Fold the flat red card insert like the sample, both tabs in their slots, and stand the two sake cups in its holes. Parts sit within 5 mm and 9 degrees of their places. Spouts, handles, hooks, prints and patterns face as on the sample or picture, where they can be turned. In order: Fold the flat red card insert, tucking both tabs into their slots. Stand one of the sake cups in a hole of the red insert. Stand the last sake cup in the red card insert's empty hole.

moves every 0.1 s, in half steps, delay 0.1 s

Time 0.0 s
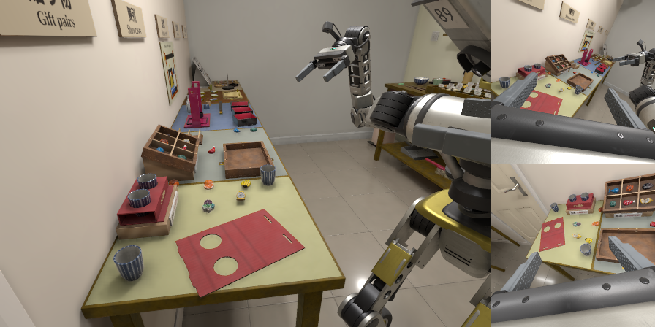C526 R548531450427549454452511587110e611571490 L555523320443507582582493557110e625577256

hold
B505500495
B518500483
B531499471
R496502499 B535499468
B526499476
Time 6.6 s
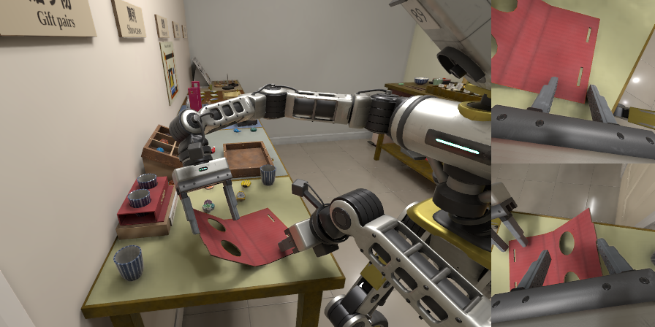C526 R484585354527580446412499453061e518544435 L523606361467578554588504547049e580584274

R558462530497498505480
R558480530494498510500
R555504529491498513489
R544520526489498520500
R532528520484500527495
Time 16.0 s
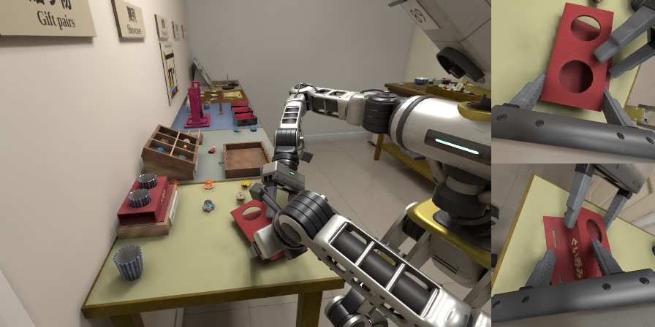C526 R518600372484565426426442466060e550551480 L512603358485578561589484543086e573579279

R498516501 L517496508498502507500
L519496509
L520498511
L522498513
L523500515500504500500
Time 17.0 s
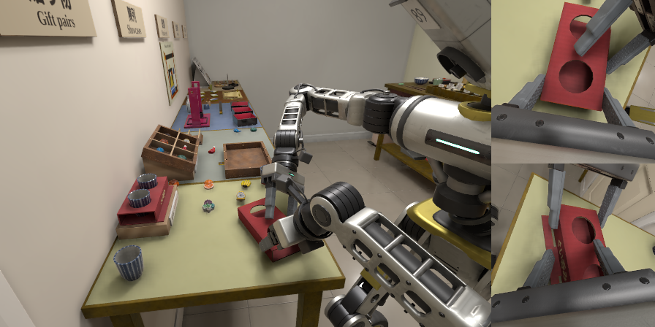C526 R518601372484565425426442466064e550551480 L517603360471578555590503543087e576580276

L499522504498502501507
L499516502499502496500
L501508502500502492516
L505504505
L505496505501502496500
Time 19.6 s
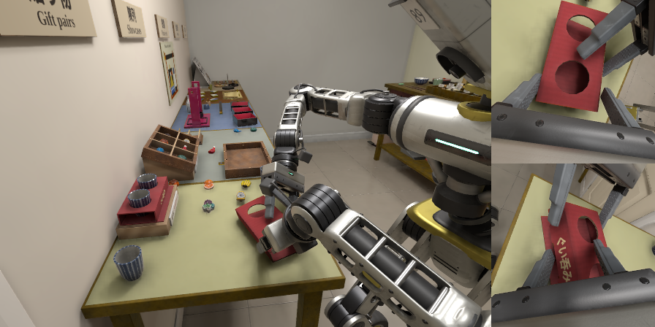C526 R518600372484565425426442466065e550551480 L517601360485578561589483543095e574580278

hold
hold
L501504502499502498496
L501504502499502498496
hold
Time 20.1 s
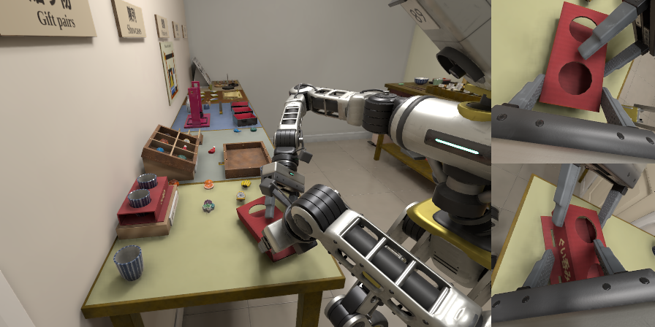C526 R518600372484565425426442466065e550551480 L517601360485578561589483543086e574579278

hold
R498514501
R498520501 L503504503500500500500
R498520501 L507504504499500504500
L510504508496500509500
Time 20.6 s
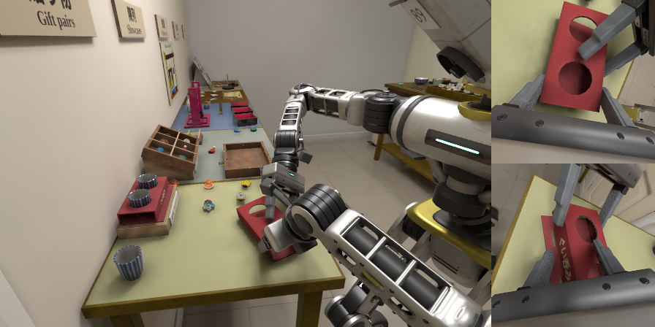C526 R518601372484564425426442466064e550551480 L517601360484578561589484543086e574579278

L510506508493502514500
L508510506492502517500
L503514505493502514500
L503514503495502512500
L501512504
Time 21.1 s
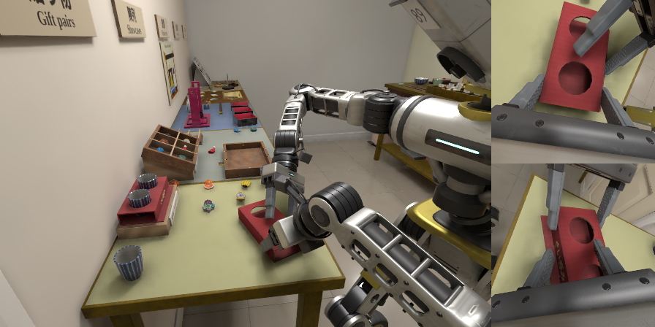C526 R518601372485564425426442466064e550551480 L518603360473579556590500545086e576580276

hold
hold
L501512504
L501512504497502503500
L501516502
L501522502497502505500
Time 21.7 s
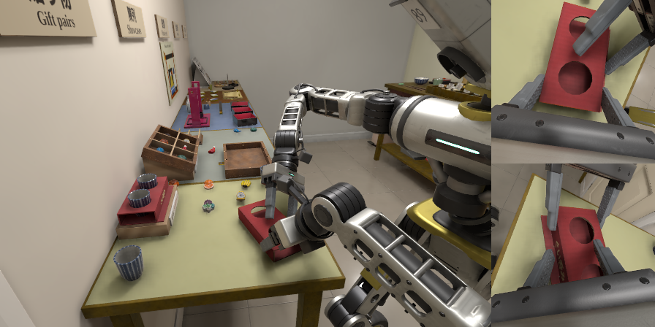C526 R518601372485564425426442466064e550551480 L518603360471578555590502544086e576580276

L501522502
L499520502496502501505
L501514502497502497500
L501508502498502494516
L505506505500502494500
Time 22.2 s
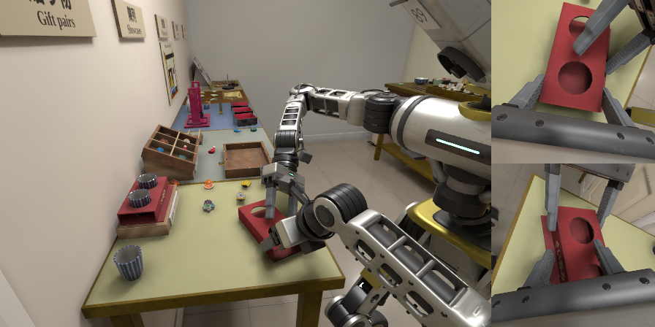C526 R518601372484564425426442466064e550551480 L518603360470578555590504544087e576580275

L505502505
hold
L500498500
hold
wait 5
L496504499
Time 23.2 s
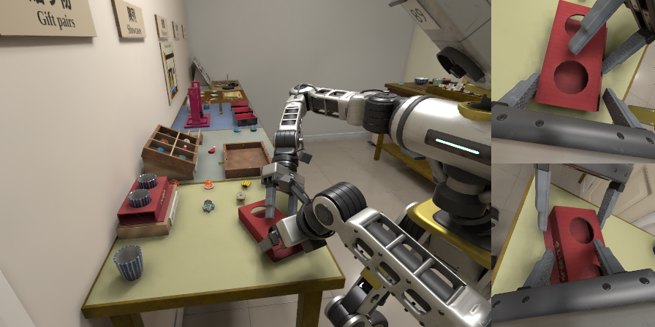C526 R518601372485564425426442466064e550551480 L519604361472579555590501544103e576580276

hold
hold
hold
R501504502 L502490493
R504486507 L508478483
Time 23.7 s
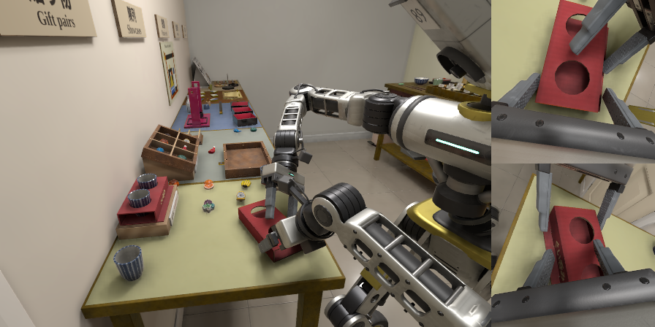C526 R518601372485564425426443466064e550551480 L519604361472579555590501544103e576580276

R509458525 L514462474
R509432541500502500500 L516450469
R508434545501510489500 L515450469502500499500
R504448545505520478500 L511454472
R497470565505526474500 L514456461502498499500
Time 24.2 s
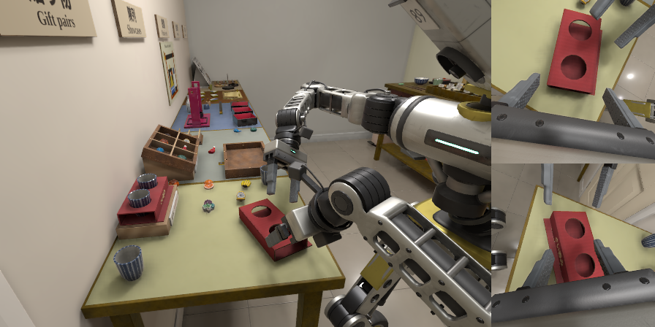C526 R520587381484566427421447470065e560550485 L522592353472578556590501544103e578576270

R492488587505528474500 L518458452504498501500
R491498598505526474500e574512520 L519466454
R491502600505526474503e565516512 L514476465502500499500
R491504600505526474500 L506488482502500499500
R491504600507526473500
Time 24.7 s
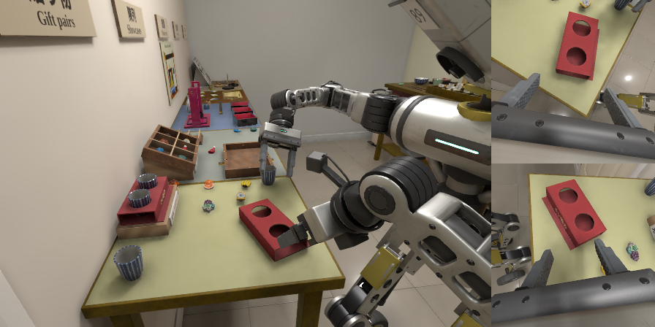C526 R518584406484574435405471490068e578552491 L526583343471577557589500545103e584572262

R489508600507526471500
R490510596507526473504
R494512580507526473500
R495512559506526476500
R496508532504516484500
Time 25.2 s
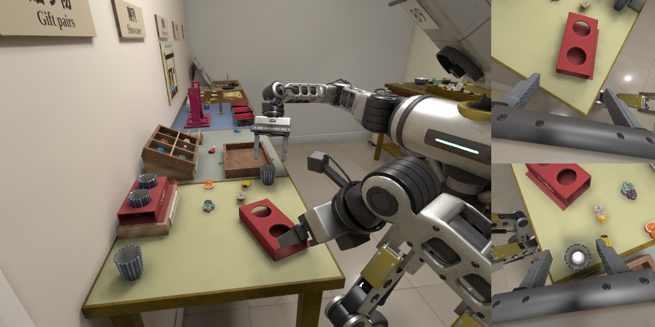C526 R516587430489581442401496514072e588551492 L526583342472577558590500545103e584572261

hold
R500502500
hold
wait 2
R502500499 L502500499
hold
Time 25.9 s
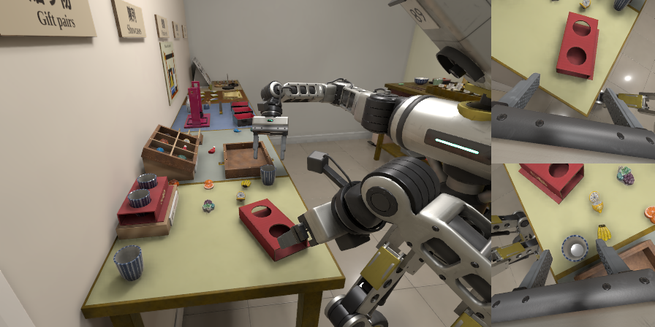C526 R516587433490582444402500518072e588551492 L526583342472577558590500545103e584572261

hold
L500500500
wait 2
R498522494e500506500
R497544488e498506501
R496546485
R497538488
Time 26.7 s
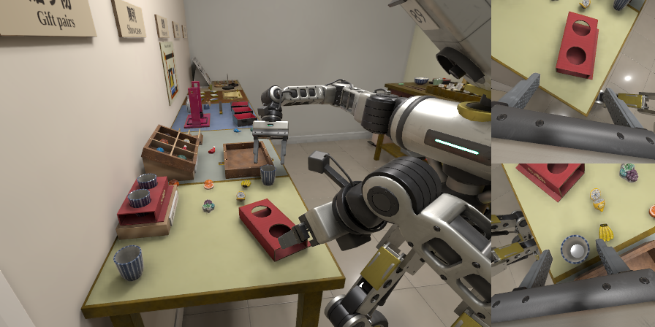C526 R516592431490582444402500518072e587551492 L527583342472577558589500545103e584572261

R498522494
R499508498
hold
R500500500500500500460
R500500500500500500460
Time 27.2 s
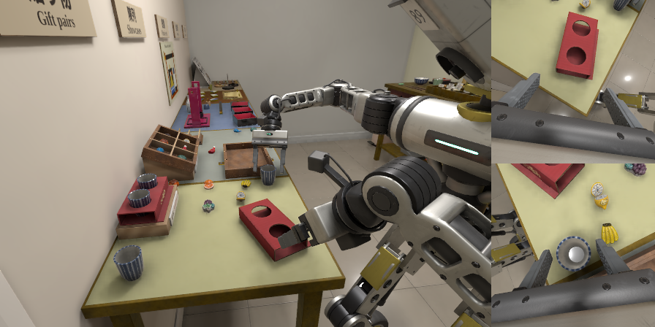C526 R516597430490582444402500518072e586551492 L527583342472577558589500545103e584572261

R500500500500500500460
R500500500500500500490
R500500500500500500490
R500500500500500500490
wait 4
R500470494500504500500
R500440484500508500500
R500428463500508500500
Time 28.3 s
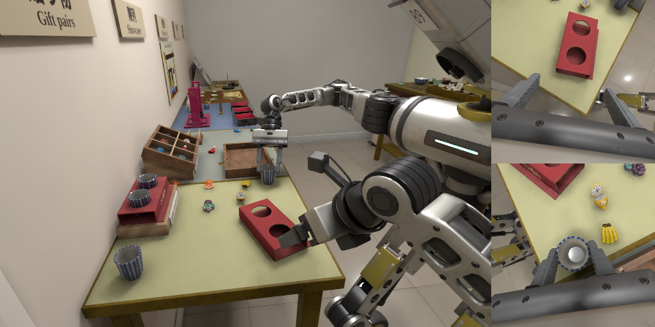C526 R515595429489582444402500519048e587551492 L526583343472577558589500545103e584572261

R502432444500506500500
R500456423500506500500
R500484407498508501500
R502498400498508501500
R502498400500506500500
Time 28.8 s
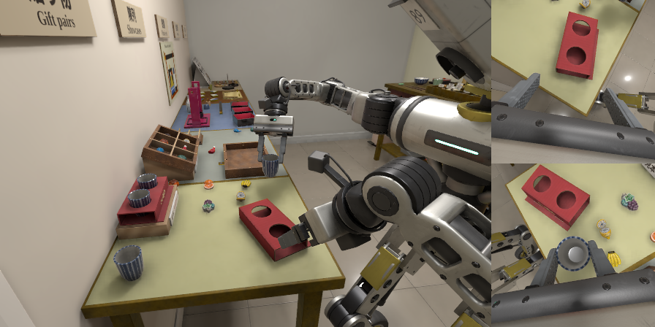C526 R516581412485582445404500526048e576549490 L527583342472577558589500545103e584572261

R503500402500506500500
R503500402498508501500
R502500400498508501500
R502500400500508500500e401490439 Le500498500
R503502402500508500500e407484430
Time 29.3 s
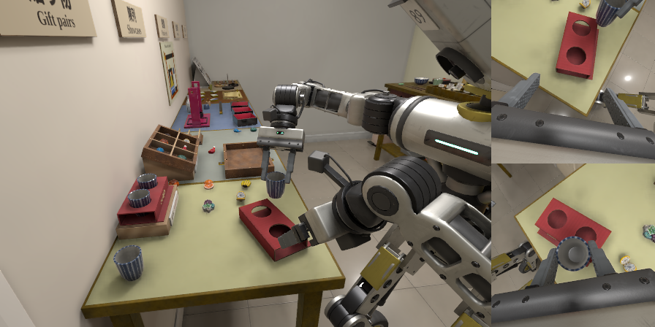C526 R516581384481582446405500532048e551548481 L527583343471577558589500545103e584572261

R502506406498508501500
R501518425498508501500
R501526450500508500500
R500518477
hold
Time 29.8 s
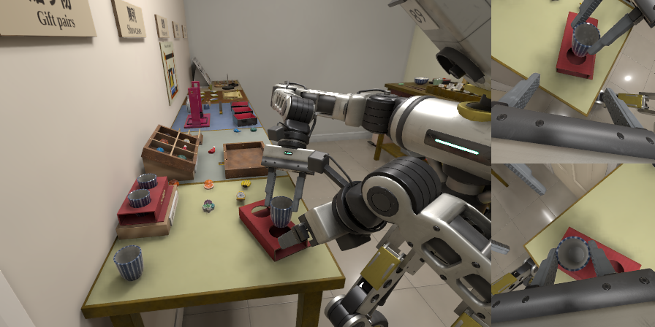C526 R517585362477582448408500539048e531547463 L527583342472577558589500545103e584572261

hold
hold
hold
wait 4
R501522502
R501546502
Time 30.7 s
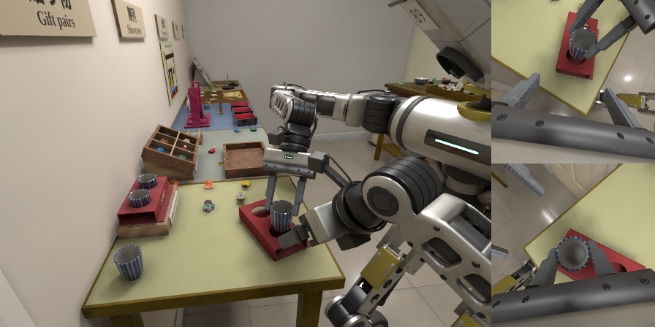C526 R517586362477582448408500540048e531547462 L527583342472577558589500545103e584572261

R501548502
R500536500
R500520500
R500508500500500500514
hold
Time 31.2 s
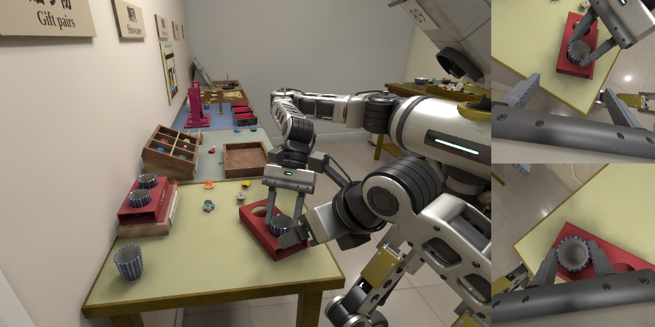C526 R517596362477582448408500540048e531551463 L527583342472577558589500545103e584572261

hold
hold
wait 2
R498470509498514501500
R489442513497528503500
R454448500499532502500e488478487
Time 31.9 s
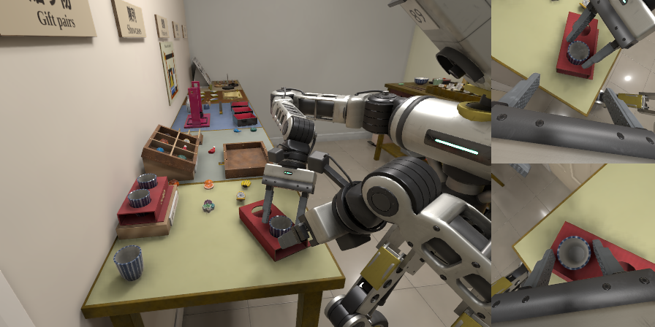C526 R517594363475582448410500543062e531551463 L526583342472577558589500545103e584572261

R418470480499532502500e472486464
R399488471499532502500e469492452 Le501496498
R395498470497530505503e468500451
R395500470497530505500e469502446 Le499510502
R395500470497532503504e471496439
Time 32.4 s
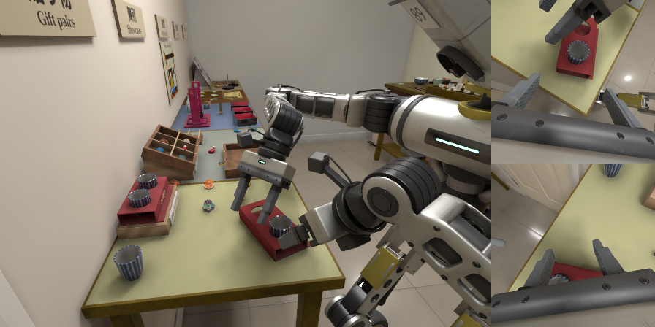C526 R496586358458580456427499568065e525547454 L527583342472577558589500545103e585571261

R394500468499532504500e472500435 Le498504501
R394496468497532505503e473504431
R395500470497532505500e476502426
R395504470497532505500e482498424
R395504470497532505500e483504413
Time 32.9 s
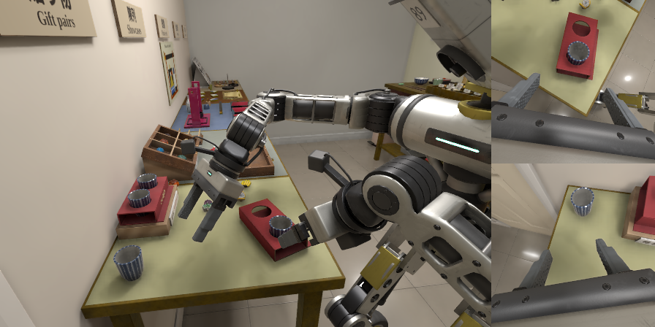C526 R467585350445578470451499587072e518547436 L527583343471577558589500545103e585572261

R398504473497532505500e488508408
R416508481499532502500e496502416
R439512487499528502500
R467504492499518504500
R489502497
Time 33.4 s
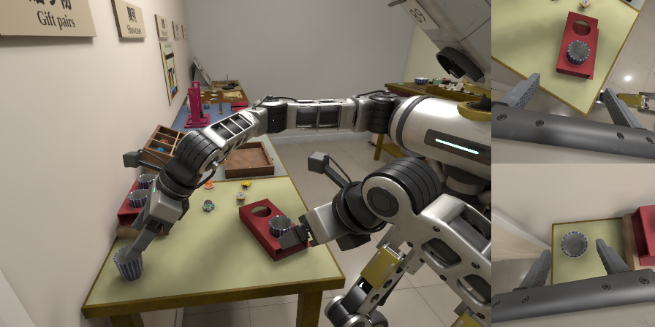C526 R443587344437576486478500598072e515548414 L527583342472577558589500545103e584572261

hold
hold
hold
hold
R494520500
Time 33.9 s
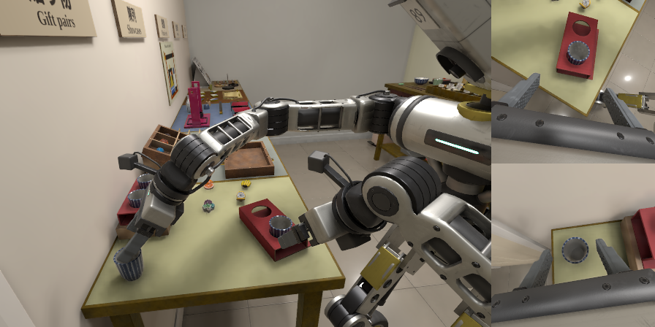C526 R441588344435575488481499598072e515548412 L527583342472577558590500545103e584572261

R487540497
R485548498
R487538499
R494522500
hold
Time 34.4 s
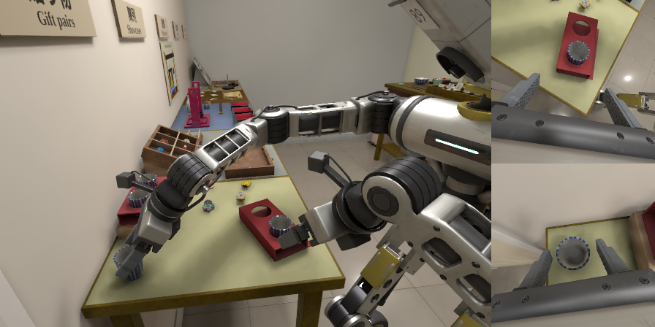C526 R438597343435575488481499598072e516553409 L527583342472577558589500545103e584572261

hold
R500500500500500500460
R500500500500500500460
R500500500500500500460
R500500500500500500490
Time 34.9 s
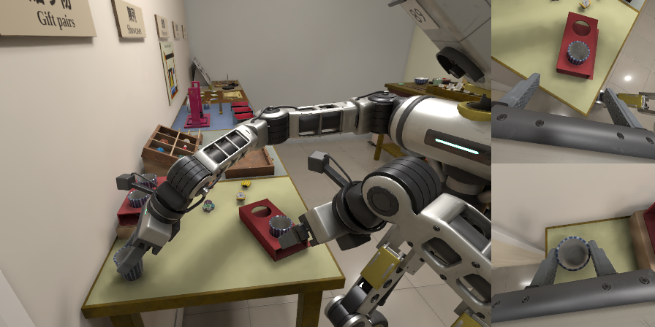C526 R438597343435575488481499598049e516553409 L527583342472577558590500545103e584572261

R500500500500500500490
R500500500500500500490
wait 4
R507470502500490500500
R514442505500482500500
R529426515498480501500
R548434524499478498500
R566454536499478498500
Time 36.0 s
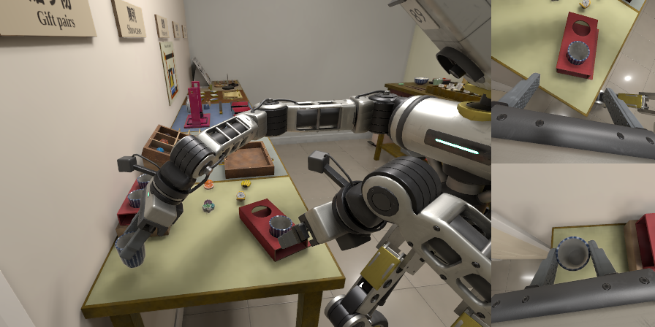C526 R442587345437575481470500596049e515549416 L527583342472576558590500545103e584572261

R578480545500478500500
R584498550500480500500
R586502550499480498500
R587502547499478498500e531496587
R588502549501478498500
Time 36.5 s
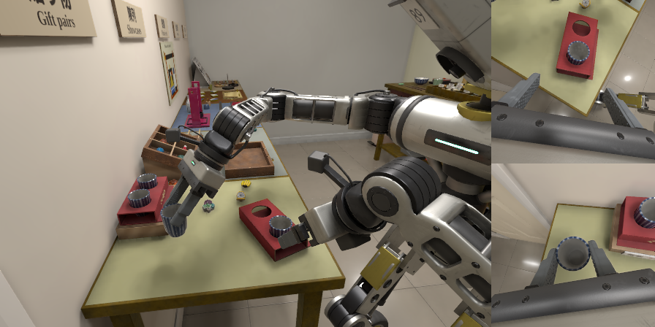C526 R463581356442575468452500588049e519547441 L527583342472576558590500545103e584572261

R588502549502478499500
R588500549500478500500
R588502549499478498500
R587502547499478498500
R587506547499480498500
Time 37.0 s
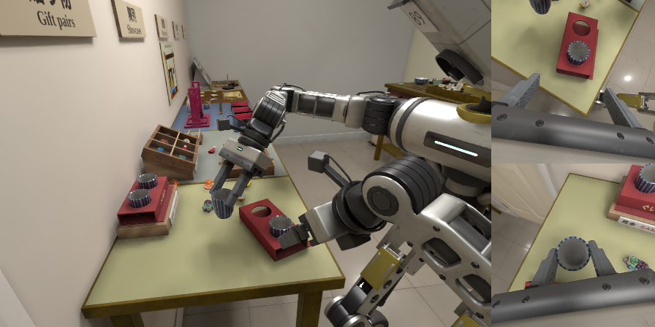C526 R486581370450575457435500576049e531548463 L527583342472577558590500545103e584573261

R583508546500480500500e567500565
R566518536502478499500e561498552
R546528525501480498500
R523520510499488498500
hold
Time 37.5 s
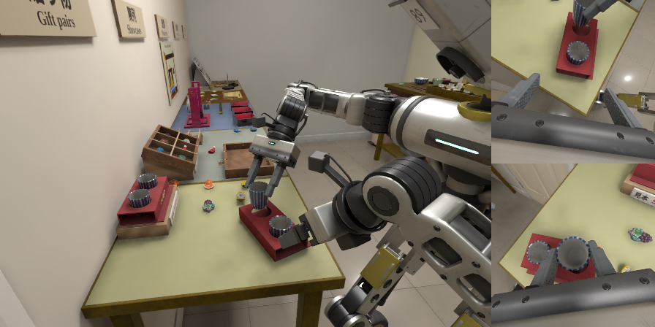C526 R506585380459575448421500562049e547549478 L527583342472577558590500545103e584572261

R500500500
hold
R499504502
R501524502
R501544502
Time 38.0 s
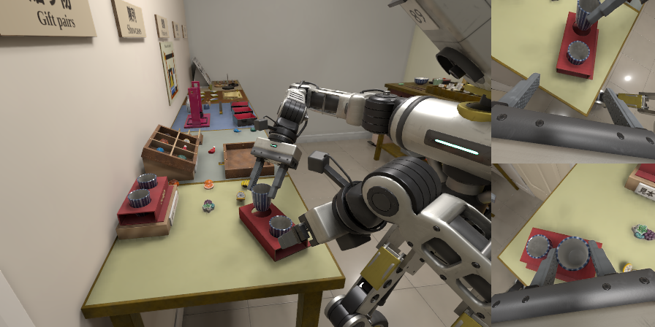C526 R507586381460575447420500560049e548549479 L527583342472577558589500545103e584572261

R501546502
R501536502
R500522500
R500510500500500500514
hold
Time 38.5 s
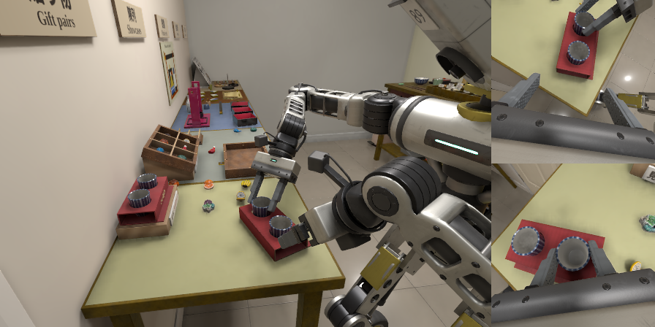C526 R507596381460575447420500560050e549551479 L527583342472577558589500545103e584572261

hold
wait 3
R503478505
R509456512
R515442519
R519436524500498500518
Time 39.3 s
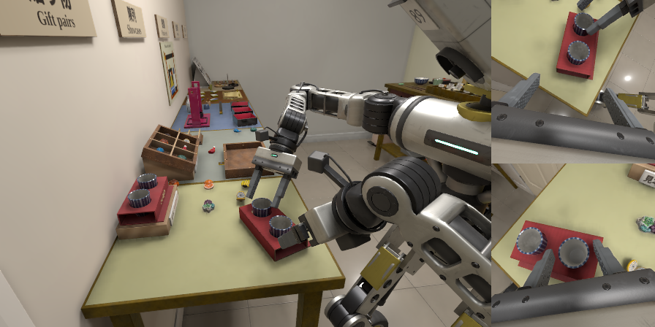C526 R508591382460575447420500560063e550550480 L527583342472577558590500545103e584572261

R520434528
R520436528500500500519
R516446523
R512460515
R506480507
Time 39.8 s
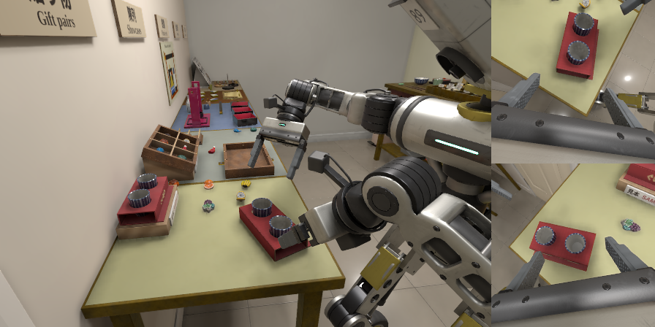C526 R513574389460575447420500560100e559548485 L527583342472577558590500545103e584572261

hold
hold
R500500500
hold
hold
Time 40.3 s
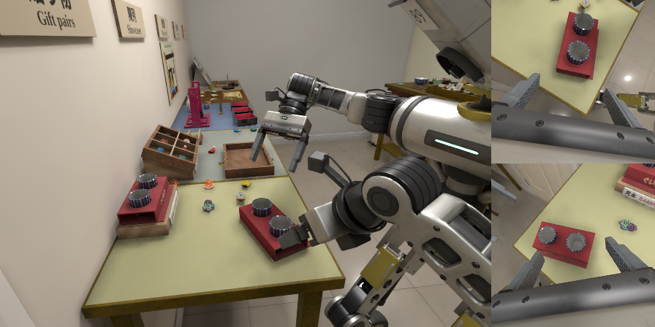C526 R514572390460575447420500560100e559548485 L527583342472577558589500545103e584572261

hold
hold
hold
hold
hold
